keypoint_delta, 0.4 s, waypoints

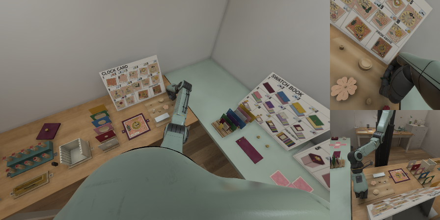R 46 818 675, -2 100 3, -47 -3 88, 0, tips 22 42 129, 25 65 131, 8 52 86, -13 48 76. Base. Camera 832, 0 83 56, 100 0 0

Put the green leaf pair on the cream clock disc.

R500494500t501504498i501497498m500500495r500501496
